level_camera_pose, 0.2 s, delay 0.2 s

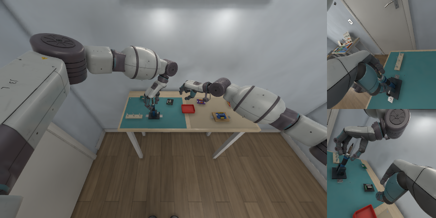R 145 515 582, -27 93 27, -66 -38 65, 16, tips 21 32 153, 23 83 154, 9 54 93. L -70 528 510, 0 100 -2, 70 1 71, 33, tips 21 -31 153, 34 -85 155, 8 -85 155. Base. Head 0 49. Camera 1443, 0 75 66, 100 0 0
R536629395473593527434462565016t500500500i500500500m500500500 L483632377500600498570501571033t500500500i500500500m500500500 B500500500 E500500

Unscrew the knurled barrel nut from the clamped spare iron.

Rt500500499 L482632378500600499571501571025t500496500i500504500m501505500
